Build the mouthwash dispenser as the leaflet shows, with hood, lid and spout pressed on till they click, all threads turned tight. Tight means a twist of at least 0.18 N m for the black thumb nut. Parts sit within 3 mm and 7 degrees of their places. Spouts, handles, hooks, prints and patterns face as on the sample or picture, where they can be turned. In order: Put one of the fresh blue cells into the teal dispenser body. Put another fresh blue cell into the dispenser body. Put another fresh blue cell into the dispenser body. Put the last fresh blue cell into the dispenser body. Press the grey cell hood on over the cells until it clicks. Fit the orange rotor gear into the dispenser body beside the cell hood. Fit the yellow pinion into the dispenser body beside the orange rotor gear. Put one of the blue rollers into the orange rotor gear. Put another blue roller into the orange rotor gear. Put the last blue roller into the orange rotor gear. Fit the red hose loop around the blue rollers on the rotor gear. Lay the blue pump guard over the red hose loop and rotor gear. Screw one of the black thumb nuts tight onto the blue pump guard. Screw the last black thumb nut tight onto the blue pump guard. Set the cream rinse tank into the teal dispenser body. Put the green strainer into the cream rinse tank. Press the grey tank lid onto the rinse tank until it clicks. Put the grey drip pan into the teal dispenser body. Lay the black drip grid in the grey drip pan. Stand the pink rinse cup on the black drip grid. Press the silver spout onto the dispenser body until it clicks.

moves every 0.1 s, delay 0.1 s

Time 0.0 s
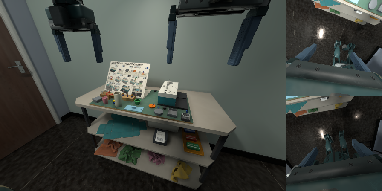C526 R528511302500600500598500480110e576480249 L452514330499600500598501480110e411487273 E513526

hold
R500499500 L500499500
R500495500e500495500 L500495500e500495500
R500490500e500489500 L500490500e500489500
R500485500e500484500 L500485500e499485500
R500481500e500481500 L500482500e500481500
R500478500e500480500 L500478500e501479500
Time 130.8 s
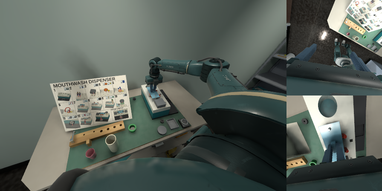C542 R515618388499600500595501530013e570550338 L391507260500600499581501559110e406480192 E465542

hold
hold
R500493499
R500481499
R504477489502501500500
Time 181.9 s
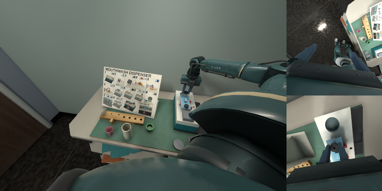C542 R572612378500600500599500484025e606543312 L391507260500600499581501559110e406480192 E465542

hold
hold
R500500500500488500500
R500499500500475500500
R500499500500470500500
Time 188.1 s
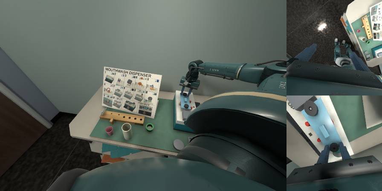C542 R572618378500600500406500535033e605543313 L391507260500600499581501559110e406480192 E465542

R500500500500446500500
R500500500500445500500
R500500501500446501500
R501500501500445501500
R500500500500446500500
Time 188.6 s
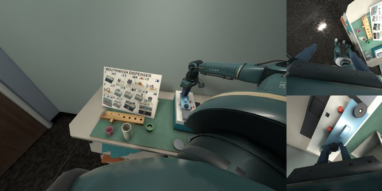C542 R572618378499600500422499437033e605543313 L391507260500600499581501559110e406480192 E465542

R500500499500446500500
R500500500500446500500
R500500500501445500500
R500500500500446500500
R500500500500446500500
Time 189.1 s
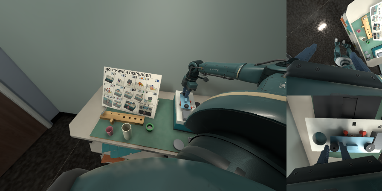C542 R572618378499600500525500403033e605542313 L391507260500600499581501559110e406480192 E465542

R500500500500446500500
R500500500500446500500
R500500500500446500500
R500500500500445500500
R500500500500445500500
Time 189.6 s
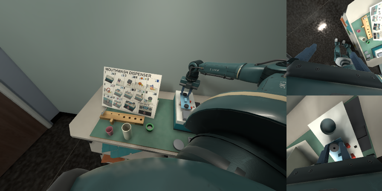C542 R572618378499600500592501462033e605542313 L391507260500600499581501559110e406480192 E465542

R500500500500450500500
R500500500500469500500
hold
hold
hold
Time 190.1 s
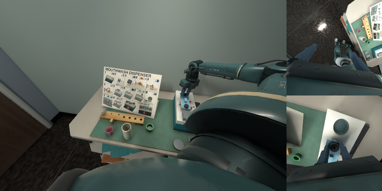C542 R572618378499600500595501530033e605542313 L391507260500600499581501559110e406480192 E465542

R500500500500523500489
R500500500500546500500
R500500500500554500500
R500500500500554500500
R500500500500554500500
